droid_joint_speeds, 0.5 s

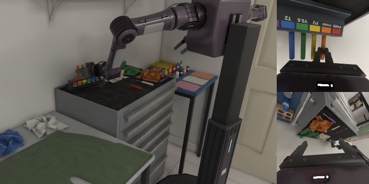R joints 66 94 -86 132 -31 10 64, 404 -188 1158, 35 66 -67, -88 47 0, 110. L joints 60 75 -115 93 44 -31 87, 572 482 1077, 94 26 -24, -27 96 -1, 13. Torso joints 930. Base. Camera -652 1168 1545, 67 -64 -39, -67 -74 7

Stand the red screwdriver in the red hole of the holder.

[0.00, 0.00, 0.00, 0.00, 0.00, 0.00, 0.00, 0.00, 0.00, 0.00, 0.00, -0.01, 0.00, 0.00, 0.00, 0.75, 0.000, 0.000, 0.000, 0.000]
